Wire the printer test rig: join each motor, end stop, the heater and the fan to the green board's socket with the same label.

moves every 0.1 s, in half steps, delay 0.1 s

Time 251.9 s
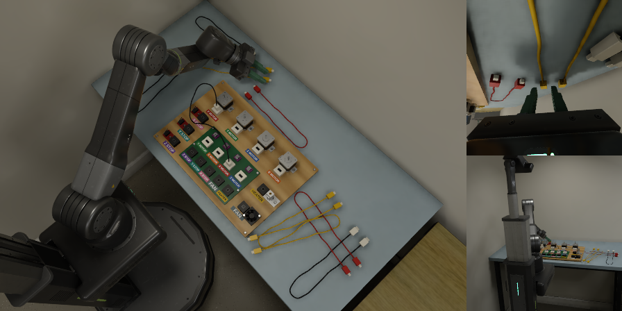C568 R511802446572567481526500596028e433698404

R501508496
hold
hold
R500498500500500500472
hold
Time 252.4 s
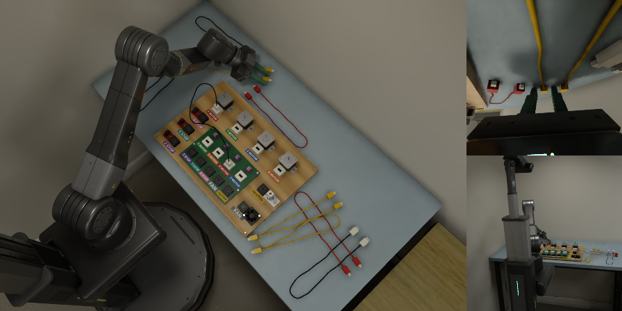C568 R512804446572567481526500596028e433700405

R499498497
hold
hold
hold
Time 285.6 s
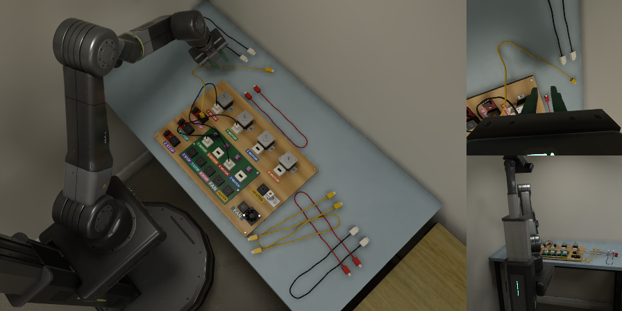C568 R476780451531595506579470553026e415666384

R536516583453474477500
R533520572451478476500
R527526559449484477500
R525528543449490477500
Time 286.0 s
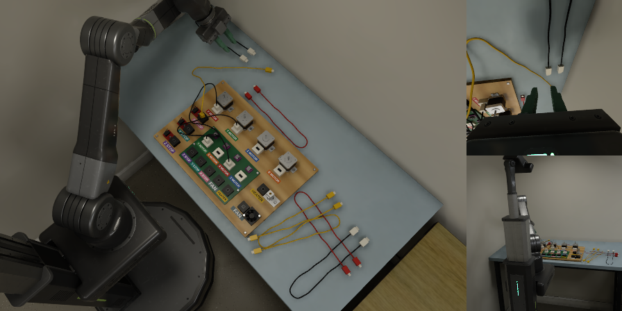C568 R484784469548585480563482576026e417689405

R518528526454496479500
R510526512464498483500
R505528504478500490500
R502528501
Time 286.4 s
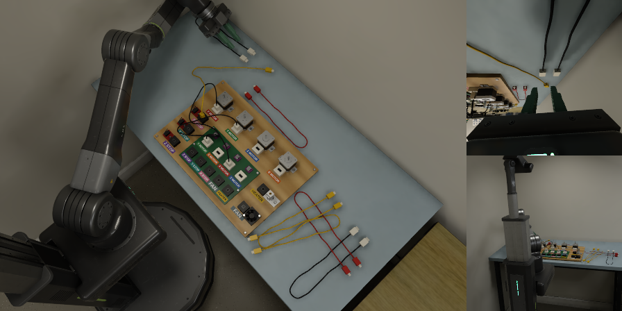C568 R487791474560568458559499581026e416718420

R503516497499500497500
hold
hold
hold
R509508488502500501507
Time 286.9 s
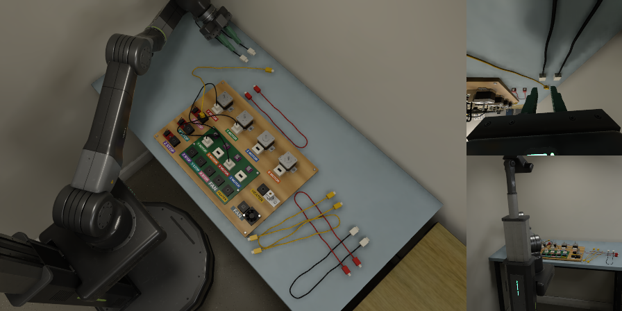C568 R487794474561566456559500581026e417724421

R518518481
R521518478499500502500
R516518480
R513524483
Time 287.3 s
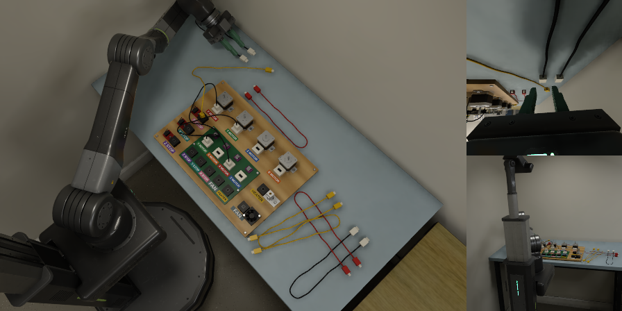C568 R490797472560567456559500581033e419724421

R513530488
R510528491
R504518495
R499506497
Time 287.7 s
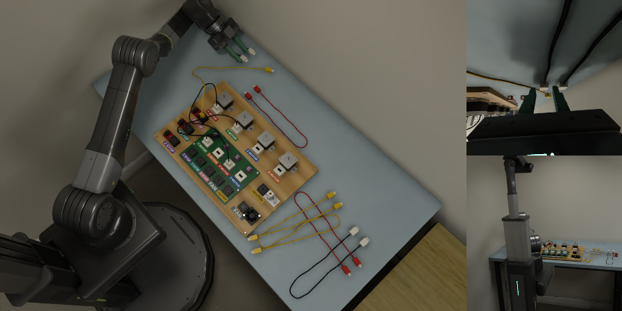C568 R493803469560567456559501581033e421726420

R499500497
R499498497502500501467
hold
hold
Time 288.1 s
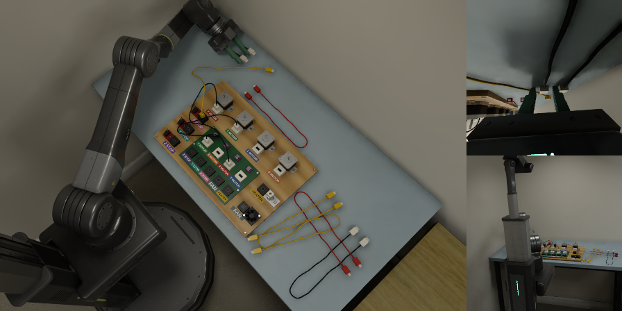C568 R493804469560567456559500581033e421726421

hold
hold
hold
R501476496503500499500
R503454492507500498500
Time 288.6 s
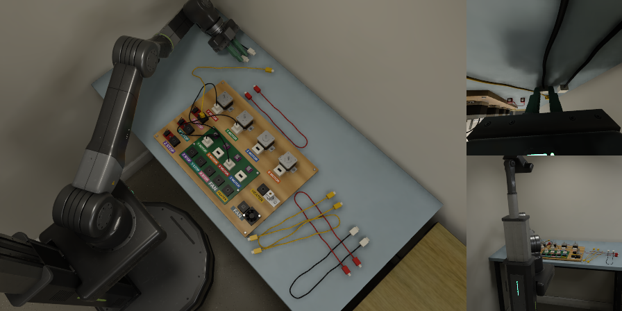C568 R493804469560567457559500581016e421726420

R505436481522500497500
R508432467540500495500
R513430441549506499500
R518440417550512503500
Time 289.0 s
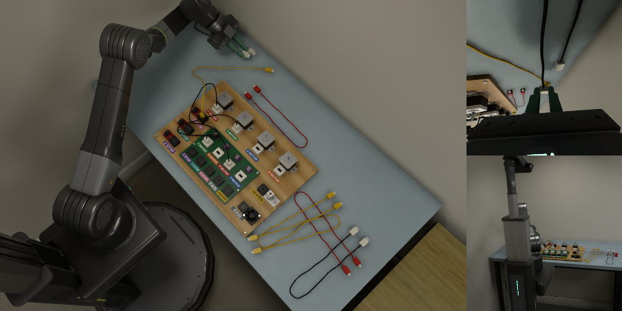C568 R494791464562573471559481579016e420706414

R519454401545516504500
R519466394540518506500
R521476391538520507500
R522482389536524507500
